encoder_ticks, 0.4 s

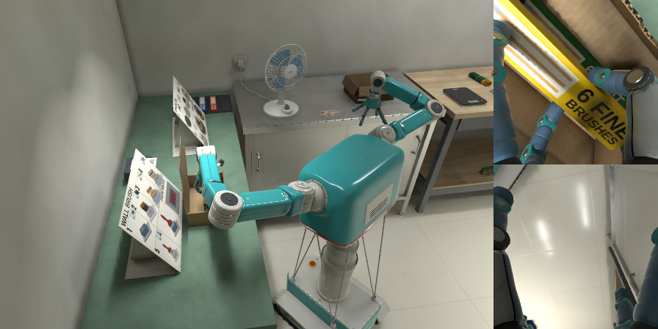R joints 130 130 -93 131 116 -112 120, 232 -468 135, 2 0 -100, 0 -100 0, 126, tips 0 -73 123, 94 0 110, 0 72 123, -94 0 110. L joints 91 103 -75 114 106 -81 85, 420 435 75, 17 -5 -98, -58 -81 -6, 35, tips 0 24 122, 75 0 122, 0 -24 123, -82 0 118. Torso joints 303. Base. Camera -519 1042 1045, 60 -53 -60, -68 -74 -2
3530,3529,989,3539,3370,772,3419,126,0,-73,123,94,0,110,0,72,123,-94,0,110,3084,3221,1192,3339,3256,1124,3020,35,0,24,122,75,0,122,0,-24,123,-82,0,118,303,0,0,2048

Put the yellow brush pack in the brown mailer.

3530,3529,989,3539,3370,772,3419,126,0,-73,123,97,0,107,0,72,123,-96,0,109,3031,3218,1169,3365,3218,1197,3030,19,0,15,119,75,0,122,0,-12,118,-78,0,120,303,0,0,2048
